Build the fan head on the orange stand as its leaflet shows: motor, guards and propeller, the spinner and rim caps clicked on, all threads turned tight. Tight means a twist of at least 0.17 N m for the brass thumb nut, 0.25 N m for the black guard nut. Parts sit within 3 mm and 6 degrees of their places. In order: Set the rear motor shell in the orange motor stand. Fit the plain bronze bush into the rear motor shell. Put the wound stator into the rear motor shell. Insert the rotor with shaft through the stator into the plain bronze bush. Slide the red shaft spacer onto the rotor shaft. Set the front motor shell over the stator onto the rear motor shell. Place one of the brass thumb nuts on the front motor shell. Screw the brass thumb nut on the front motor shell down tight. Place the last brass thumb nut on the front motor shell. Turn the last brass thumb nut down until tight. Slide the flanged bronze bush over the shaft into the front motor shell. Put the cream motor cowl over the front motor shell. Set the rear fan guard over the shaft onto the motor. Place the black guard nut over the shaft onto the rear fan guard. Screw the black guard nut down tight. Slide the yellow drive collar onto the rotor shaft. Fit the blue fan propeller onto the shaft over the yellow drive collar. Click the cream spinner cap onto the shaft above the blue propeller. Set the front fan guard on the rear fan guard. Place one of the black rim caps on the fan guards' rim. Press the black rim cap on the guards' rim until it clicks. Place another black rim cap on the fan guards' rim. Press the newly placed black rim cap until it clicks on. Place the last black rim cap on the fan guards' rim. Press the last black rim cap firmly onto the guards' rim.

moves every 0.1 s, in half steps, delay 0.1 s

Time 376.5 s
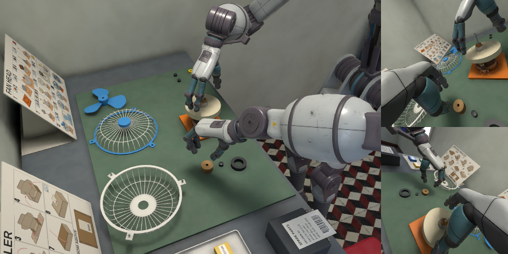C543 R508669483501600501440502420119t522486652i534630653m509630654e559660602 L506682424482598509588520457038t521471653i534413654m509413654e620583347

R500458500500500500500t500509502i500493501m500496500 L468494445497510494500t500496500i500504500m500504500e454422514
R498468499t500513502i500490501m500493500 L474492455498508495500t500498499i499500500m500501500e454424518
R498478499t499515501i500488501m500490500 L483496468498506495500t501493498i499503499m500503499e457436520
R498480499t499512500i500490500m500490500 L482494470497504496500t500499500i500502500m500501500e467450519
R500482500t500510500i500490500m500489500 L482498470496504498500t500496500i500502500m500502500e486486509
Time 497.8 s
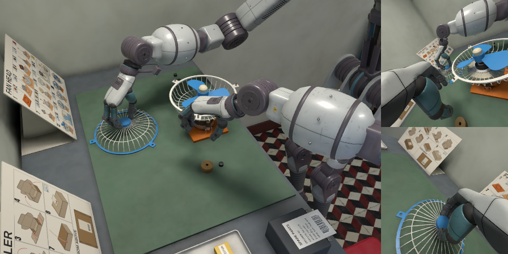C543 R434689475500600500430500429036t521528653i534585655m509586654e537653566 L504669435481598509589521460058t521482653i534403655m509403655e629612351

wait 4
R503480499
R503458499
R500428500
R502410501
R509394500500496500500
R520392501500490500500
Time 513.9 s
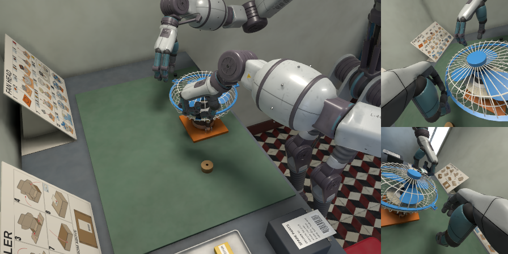C543 R472666514493598481466480408059t522518653i534597654m509598654e566659612 L501668449500600500597500474003t524459633i527427635m508445582e607610360

hold
hold
Lt500499500i500501500
Lt500500499i500501500
Lt500501500i500499500
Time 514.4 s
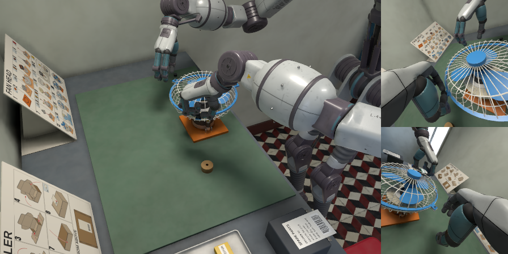C543 R472666514493598481466480408059t522518653i534597654m509598654e566659612 L501668449500600500596500474003t524460633i527427635m508445582e607610360

hold
Lt500501500i500499500
Lt500502500i500498500
Lt500504500i499496500
Lt500503500
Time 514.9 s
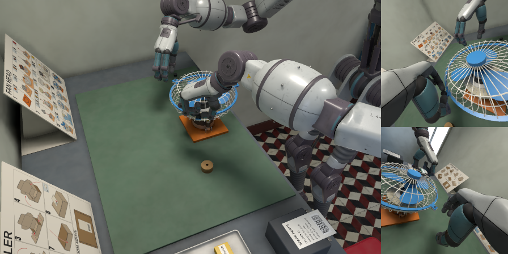C543 R472666514493598481466480408059t522518653i534597654m509598654e566659612 L501668449500600500596500474006t524462633i527425635m508445582e607610360

Lt500501500i499497500m500501505
Lt500499500m500500507
L500496500i500499500m500500508
L500490500503500499500m500500506
L501484498505500498500m500500504
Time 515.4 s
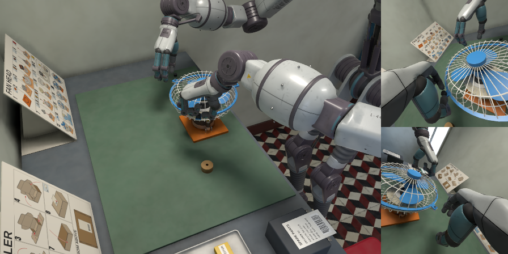C543 R472666514493598481466480408059t522518653i534597654m509598654e566659612 L501668449500600500596500474009t524463633i526421635m508446590e607610360

L499484497514500496500
L497488496514500496500
L499496497509500496500
L500500500
L499500502502500501500
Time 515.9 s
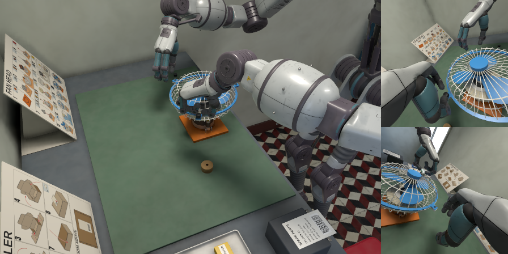C543 R472666514493598481466480408059t522518653i534597654m509598654e566659612 L501665449503600508596500474009t524463633i526421635m508446592e609609358

Lt500497501i500503500
Lt500495500i500505500
Lt500496500
Lt500497500i501505500
Lt500498500i501505500
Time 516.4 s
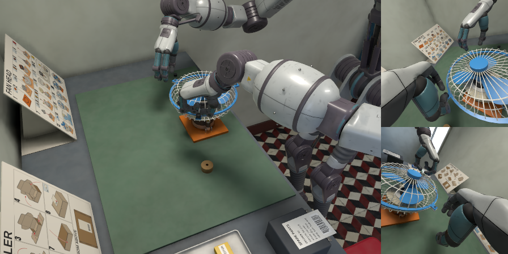C543 R472666514493598481466480408059t522518653i534597654m509598654e566659612 L501665449502600509596501474003t524459633i527426635m508446592e609609358

Lt500497500i501505500
Lt500497500i500505500
Lt500496500i500505500
Lt500496500i500504500
Lt500496500
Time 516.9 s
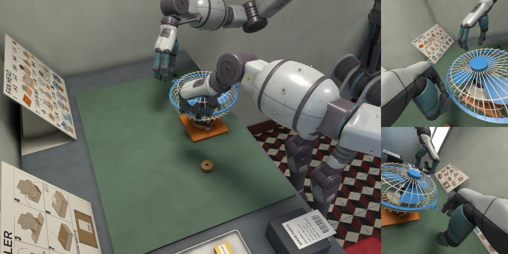C543 R472666514493598481466480408059t522518653i534597654m509598654e566659612 L501665449502600509596501474000t524454633i527433636m508446592e609609358

L500504500t500496500
L500512500t500496500
L500518500t500499499i500503499
L501518498t501498498i501504498m500500498
L503520499t501496497i501506497m500501496
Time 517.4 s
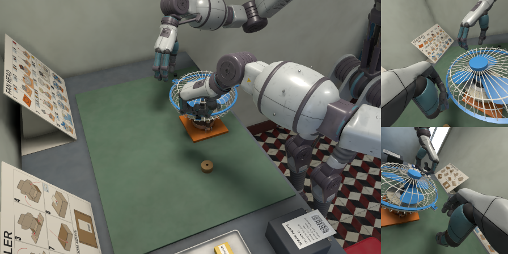C543 R472666514493598481466480408059t522518653i534597654m509598654e566658612 L501666449501600509596501474000t524451633i528435635m508446592e610610359

L502516501t501494498i501507497
Lt501494498m500500496
Lm500500496
Lm500500496
L501510503t501495498i501505498m500500496
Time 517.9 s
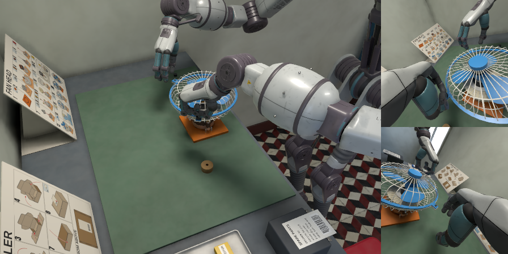C543 R472667514493598481466480408059t522518653i534597654m509598654e566659612 L501667448501600509597501474000t524451632i528436634m509446586e610610359

L501502503m500500496
L501496503m500500496
L502490501
L501490498t501497499i500503499
Lt500503500i499495500m500500505
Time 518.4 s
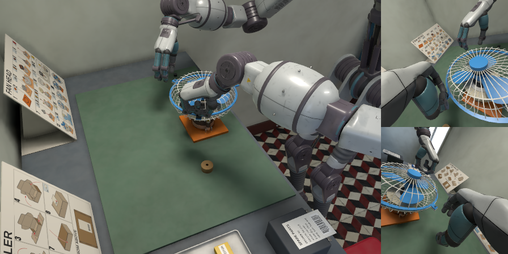C543 R472667514493598481466480408059t522518653i534597654m509598654e566659612 L501665449502600509596500474000t524451632i528436635m509446581e610610359

Lt500509501i498488500m500501509
Lt500511502i498486500m500499510
Lt501508501m500499507
Lt500504500m500500503
Lm500500502
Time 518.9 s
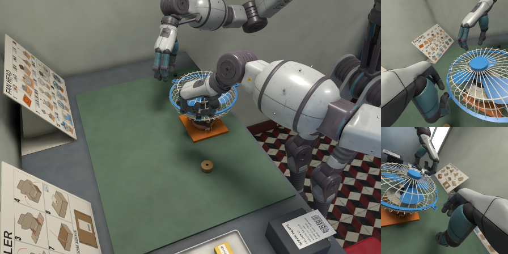C543 R472666514493598481466480408059t522518653i534597654m509598654e566659612 L501665449502600509596501474008t524462634i526422635m509446591e610609358

hold
L500504500
L501512503
L501518503e497500501
L502520501e499502502
L500514500
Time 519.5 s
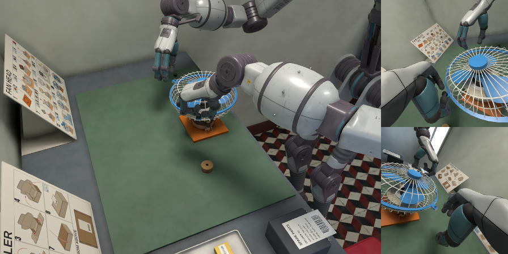C543 R472666514493598481466480408059t522518653i534597654m509598654e566659612 L501667449502600509596500474009t524463633i526421635m509446593e609610359

hold
hold
Lt500497500i500501500
Lt500494500i500505500
hold
Lt500501500i500505500
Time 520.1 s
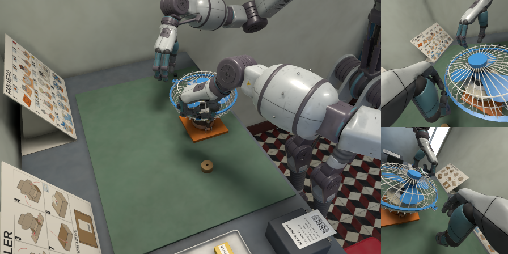C543 R472666514493598481466480408059t522518653i534597654m509598654e566659612 L501669449502600509596501474006t524460633i526422635m509446593e610610359

Li501505500
Lt500500499i500501499
Lt501496498i501502498m500500497
Li500502498m500501496
hold
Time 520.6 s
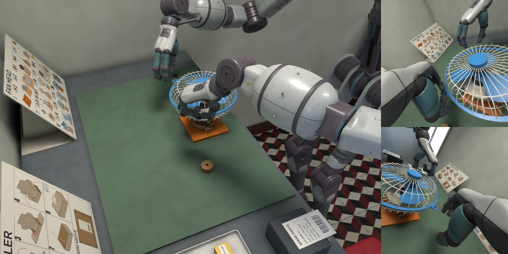C543 R472666514493598481466480408059t522518653i534597654m509598654e566659612 L501669449502600509596500474004t524460633i527426635m509446592e610610359

L500492500t500496499i500503499m500500496
L500486500m500500496
Li501504499m500500496
Lt501498499m500500496
Lt501497499m500500496
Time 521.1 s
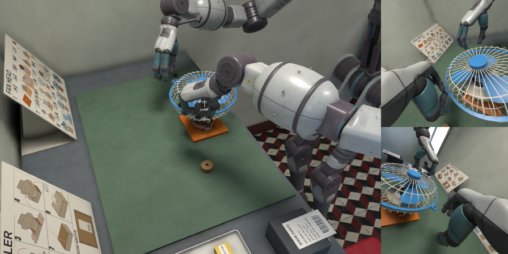C543 R472666514493598481466480408059t522518653i534597654m509598654e566659612 L501667449502600509596501474000t524458633i527428635m509447585e610610359

Li501504499
L502500501t500496499m500499497
L502496501
L502494501t500495498i500505498m500499498
Lm500499498
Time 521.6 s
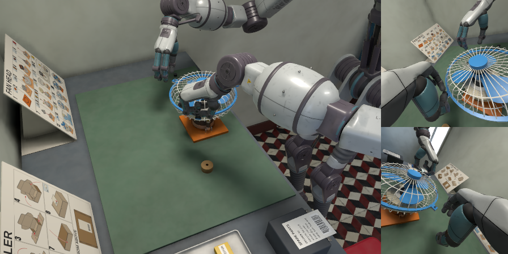C543 R472666514493598481466480408059t522518653i534597654m509598654e566659612 L501667449502600509596501474000t524457633i528428635m509446580e610610358

L500496500
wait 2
Lt501496498i501504498
Lt500499499i500501499
Lt500501500i500499500
hold
Lt500501500i500498500
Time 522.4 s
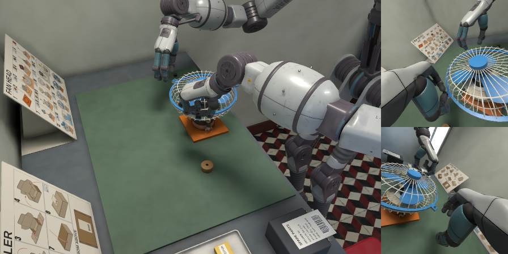C543 R472666514493598481466480408059t522518653i534597654m509598654e566659612 L501666449502600509596501474001t524458634i527428635m509445578e610609358

Lt500503500i499496500m500501504
Lt500506500i499493500m500501508
Lm500501510
Lm500500508
Lm500500506
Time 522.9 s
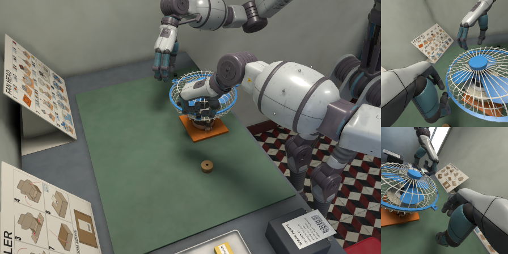C543 R472666514493598481466480408059t522518653i534597654m509598654e566659612 L501666449502600509596501474009t524463634i526421635m509446586e609609358

hold
Lm500500502
Lm500500501
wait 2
Ri499502501m500499500
Rt499493502i497510502m499488496
Rt499481502i494520502m498466474
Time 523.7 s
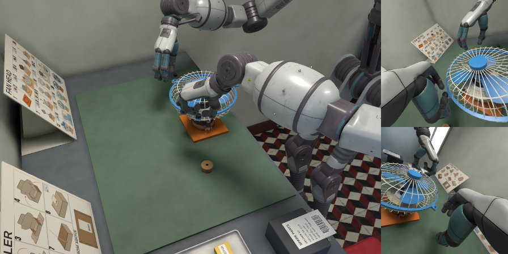C543 R472666514493598481466480408059t522518653i534598655m509597654e566659612 L501666449502600509596501474011t524464634i526420636m509446592e609609358

Rt500474500i493525499m499460451
Rt501476497i493521496m500473453
Ri494511496m501491467
Ri496504498
Rt500498499m500499493
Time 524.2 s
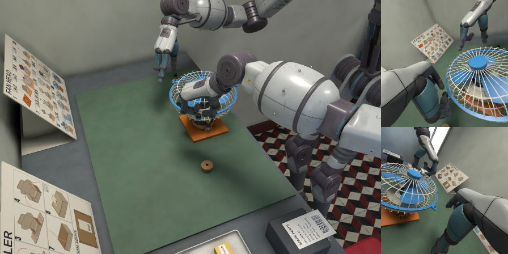C543 R472666514493598481466480408081t522488653i524626654m508555600e566659612 L501666449502600509596501474011t524464634i526420636m509446592e609609358

hold
hold
hold
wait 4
R502504513500506500500t499509502i499497501 L500480500
R502510526503512499500t499512502i499493501 L502464496
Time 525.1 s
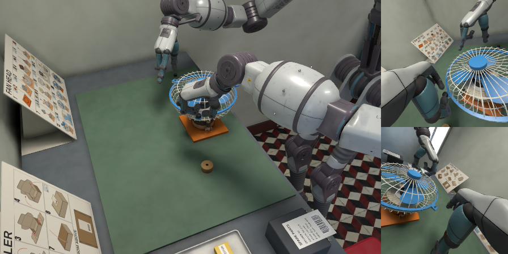C543 R472666514493598481466480408083t522486652i522626654m508554593e566659612 L501666449502600509596501474011t524464634i526420636m509446592e609609358

R504514539504516497500t500514501i500491500e530506516 L507466479499506511500
R506514544505520498500t500512500i500491499 L514486460499514520500
R508516545505520498500t500510500 L519516442498518524500
R504514543505520498500t500510500i500495499 L519534440500518525500
R504516543504520497500t501509497i500493500 L514544453500514521500
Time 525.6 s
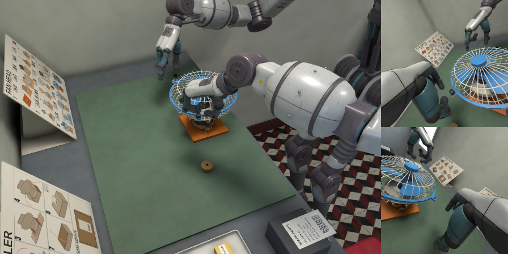C543 R473670524492599485453483414058t521505653i522612655m508554593e573660617 L503661442491599507594511466011t524464634i526420636m509446592e619607353

R503518545505520496500t501511490i500490496 L507540470501510514500e543506487
R503518545506520497500t502510484i501489490 L503524486501504507500e522500493
R501516546505520498500t502509483i502490485
R503518545504520497500t501507489i502491485
R505518546505520496500t500507495i502492490 L502500501500500500500
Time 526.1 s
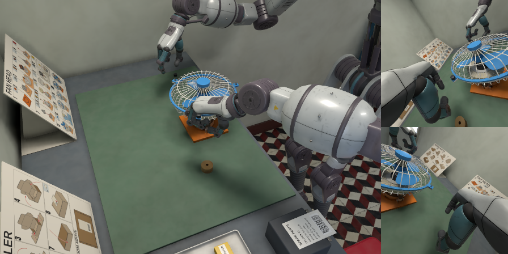C543 R474674535492599490438487423033t524522638i523597645m508554593e581660621 L505669435481598509589521459011t524464634i526420636m509446592e629608350

R506518544505520496500t500506499i502491496
R503518545506520497500t500502500i500497499e528508503 L500500500
R503518545505520496500t500504500i500496500e528508503
R504518543505520496500t500498500i500497500
R503516545504520497500t501502498i501492498m500500497
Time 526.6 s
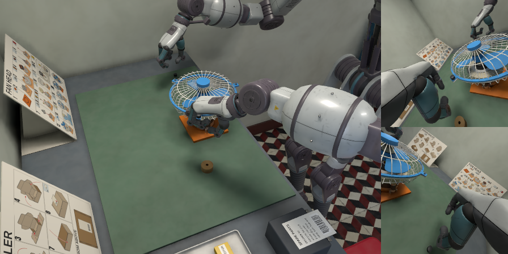C543 R475679547495600494424492435021t524529633i525587635m508554593e589661623 L505669435481598509589521459011t524464634i526420636m509446592e629609350

R503518545504520497500t500501500i500498500m500501500
R505520546505520496500t500501500
R504520543505520496500t500505499i500497499m500500499
R503520545505520496500t500501500i500501500m500500501
R503522545503520495500t500501500i500499500m501500500
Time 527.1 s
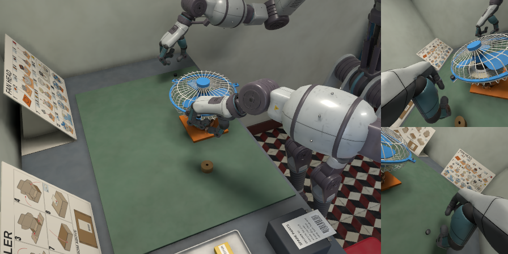C543 R475683559497600498414497449017t524531633i526582635m508555593e595662625 L505669435481598509589521459011t524464634i526420636m509446592e629609350

R502520539502518496500t500500501i500503501m500500501
R502518530502514496500i500502501
R501512514
hold
R500502500502500501500
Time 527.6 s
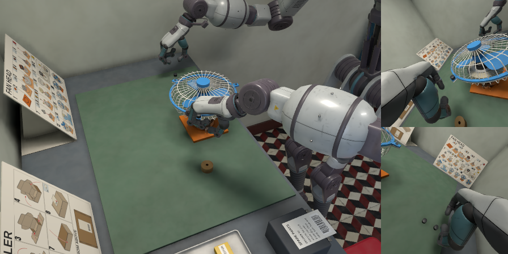C543 R476688567501600499408500461015t524533633i526584635m508554593e599663625 L505669435481598509589521459011t524464634i526420636m509446592e629609350

R500500500
hold
R500502500
R500514500
R500528500
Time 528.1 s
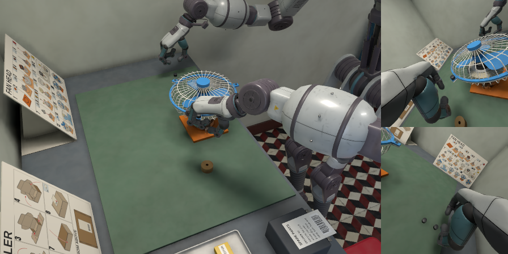C543 R476689568500600500408500461015t524533633i526584635m508554593e599663625 L505669435481598509589521459011t524464634i526420636m509446592e629609350

R500544500
R503554499e517516484
R503554499e518516483
R502548501
R497534501
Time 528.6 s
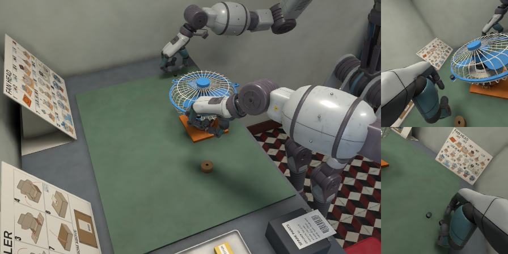C543 R476700567501600500408500461015t524533633i526584635m508554593e603666622 L505669435481598509589521459011t524464634i526420636m509446592e629609350

R502532501
R500518500
hold
R500500500
Rt500502500i500498500
Rt500505500i500495500
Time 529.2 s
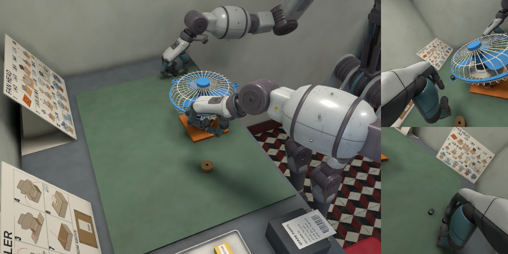C543 R476705568500600500408500461015t524533633i526584635m508554593e604667621 L505669435481598509589521459011t524464634i526420636m509446592e629609350

hold
Ri501495500
Ri501495500
Rt500501500i501495500
Rt500502500i500495500
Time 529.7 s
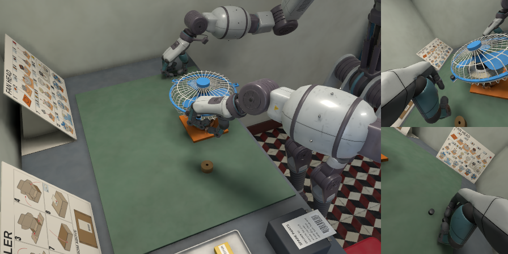C543 R476705568500600500408500461007t524538633i527576635m508554593e604667621 L505669435481598509589521459011t524464634i526420636m509446592e629609350

Rt500503500i500495500
Rt500504500i501495500
Rt500500499i500499499
Rt500502498i500498498m500500497
Ri500498498m500499496
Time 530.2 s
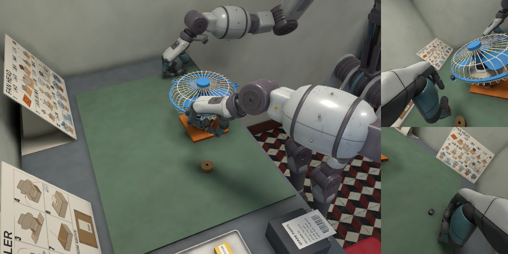C543 R476705567500600500408500461003t524539633i527573636m508554593e604667621 L505669435481598509589521459011t524464634i526420636m509446592e629609350

Rt500504499i500497499
Rm500500496
Rm501500496
Rm501500496
Rm500500496
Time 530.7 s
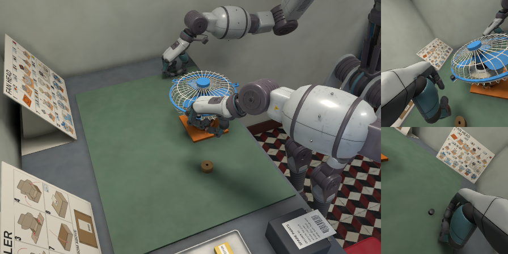C543 R476705567500600500408500461002t524540633i527572635m509554586e604667621 L505669435481598509589521459011t524464634i526420636m509446592e629609350

R500498500
R499484497
R498466490500498500500t501503499m500501499
R499448468500494500500
R501438444500490500500
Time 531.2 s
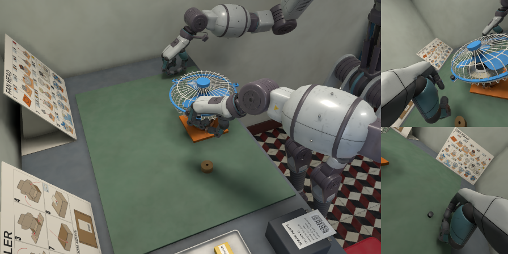C543 R476701566500600500408500460002t524540633i527572635m509554582e603666621 L505669435481598509589521459011t524464634i526420636m509446592e629609350

R502434424500486500500
R502432415500484500500
R502434411499484497500
R502434408499484497500e436500471
R502436408498484499500e435502465
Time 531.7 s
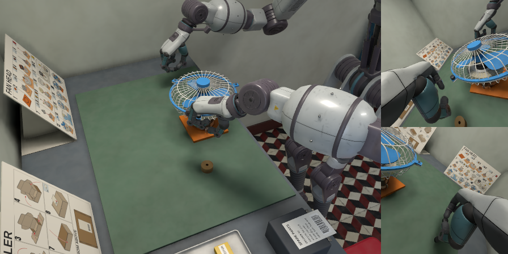C543 R477684546500600500414500449003t524540633i527572635m509555582e592665619 L505669435481598509589521459011t524464634i526420636m509446592e629609350

R502438406500482500500e434500462
R502442406500482500500
R499436404498482499500
R502442403498482499500
R502446403498482499500
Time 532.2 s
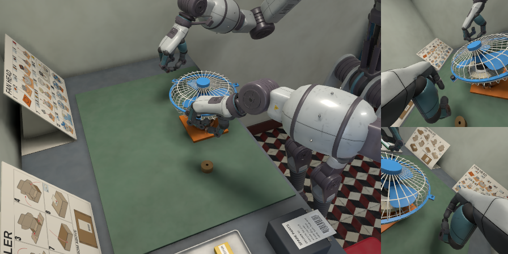C543 R478668522500600500423500437003t524540633i527572635m509555582e574665609 L505669435481598509589521459011t524464634i526420636m509446592e629608350

R502456408498482499500
R500470419498484499500
R501498446
R502520476
R502522496
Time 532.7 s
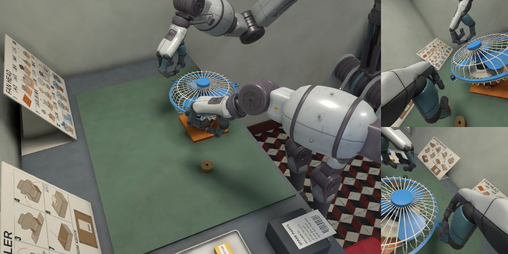C543 R479661502501600500431501428003t524540633i527572635m509555582e561663596 L505669435481598509589521459011t524464634i526420636m509446592e629608350

hold
hold
hold
hold
hold
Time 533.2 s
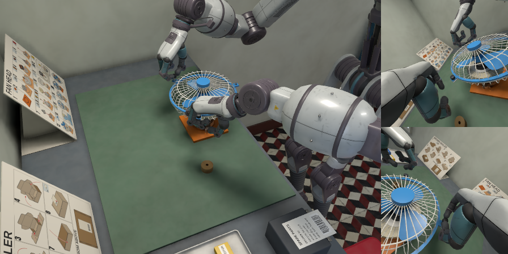C543 R479663502501600500431500428003t524540633i527572635m509555582e562664596 L505669435481598509589521459011t524464634i526420636m509446592e629609350

R499506502
R501514503
R502518501
R501516498e509508496
Re506506494
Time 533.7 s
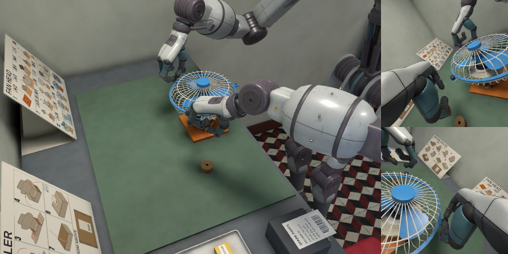C543 R479666503501600500431500428003t524540633i527572635m509555582e563665596 L505669435481598509589521459011t524464634i526420636m509446592e629609350

R500504500
hold
hold
Rt500502499
Rt500501500i500499500
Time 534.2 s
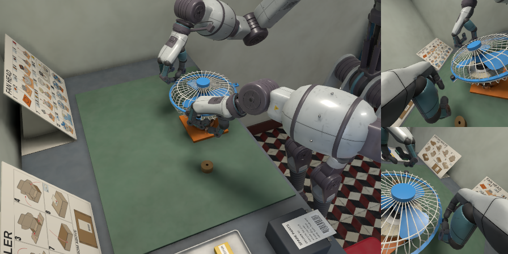C543 R479667503501600500431500428003t524540633i527572635m509555582e564666596 L505669435481598509589521459011t524464634i526420636m509446592e629609350

Rt500499500i500501500
hold
Rt500499500i500501500
Rt500499500i500501500
Rt500496500i499503500
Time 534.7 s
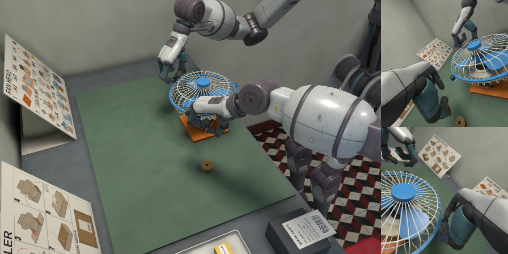C543 R479667503501600500431500428005t524539633i527574636m509555582e564666596 L505669435481598509589521459011t524464634i526420636m509446592e629609350

Rt500495500i499504500
Rt500497500i499504500m500500502
Rt500501500i500503500m500499506
R500498500m500500507
R500492500m500500507
